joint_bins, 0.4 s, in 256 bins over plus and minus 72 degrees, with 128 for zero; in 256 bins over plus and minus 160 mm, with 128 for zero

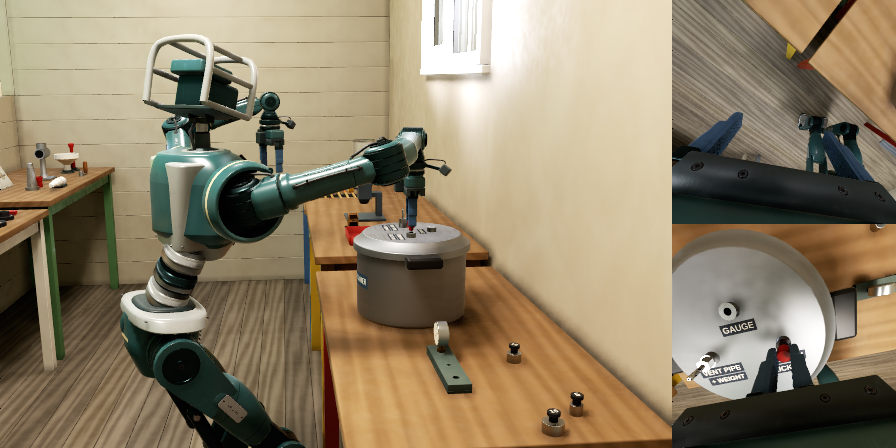R joints 110 35 -100 83 -74 93 -107, 516 -180 268, 0 0 -100, -42 -91 0, 17. L joints 152 69 -133 92 110 -106 18, 401 440 351, 0 0 -100, 0 -100 0, 110. Torso joints 331. Base. Camera -506 -1622 629, 47 86 -20, 87 -49 -1

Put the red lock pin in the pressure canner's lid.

126 128 128 129 127 126 128 0 128 128 128 128 128 128 128 255 128 128 128 128
